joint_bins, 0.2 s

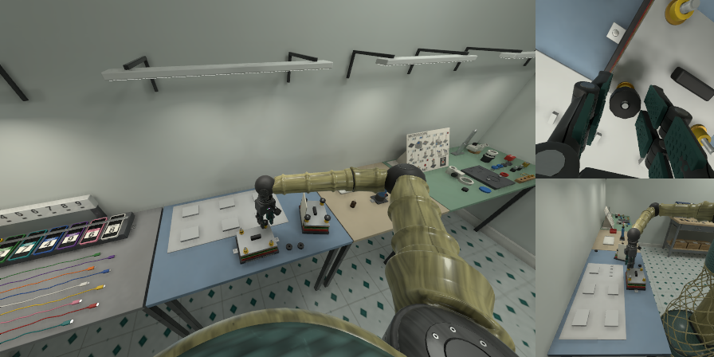R joints 79 51 84 114 77 78 -128, 650 -190 114, 1 1 -100, -23 97 1, 38. Torso joints 720. Base. Camera 131 -28 829, 73 -25 -64, -32 -95 0

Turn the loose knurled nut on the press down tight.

131 127 124 127 130 128 55 50 128 128 128 128
